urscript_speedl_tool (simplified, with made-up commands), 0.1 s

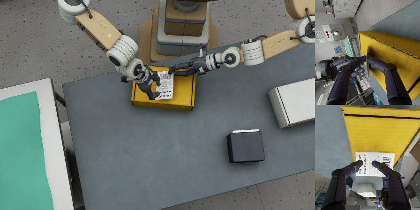R 0 1161 350, 37 93 -3, 9 0 100, 20, tips 0 -19 146, 0 18 147. L 57 1165 415, -87 48 -8, 48 88 -4, 0, tips 0 4 144, 0 -7 146. Base. Camera 1280, 0 97 24, 100 0 0

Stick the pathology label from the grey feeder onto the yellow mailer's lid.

right: speedl(in_tool([0.023, 0.004, 0.074, 0.00, 0.00, 0.00]), a=5)
right: rq_move(214)
right: set_thumb([0.000, 0.000, 0.000])
right: set_index([0.000, 0.000, 0.000])
left: speedl(in_tool([-0.003, 0.006, 0.004, 0.00, 0.00, 0.00]), a=5)
left: rq_move(255)
left: set_thumb([0.000, 0.000, 0.000])
left: set_index([0.000, 0.000, 0.000])
set_base([0.000, 0.000, 0.00])
